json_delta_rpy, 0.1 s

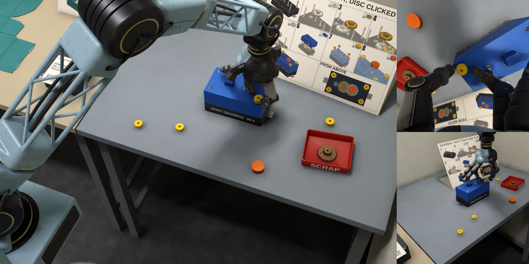R 682 -381 119, 0 0 -100, 59 81 0, 33, tips 0 -29 176, 30 125 157, 0 27 178, -30 125 157. Base. Camera -259 -683 1291, 52 28 -80, 39 -92 -6

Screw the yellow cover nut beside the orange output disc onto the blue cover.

{"arm": {"position": {"x": -0.5, "y": -0.6, "z": -0.3}, "rotation": {"roll": -0.2, "pitch": 0.2, "yaw": 10.4}, "grip": 0.21}}
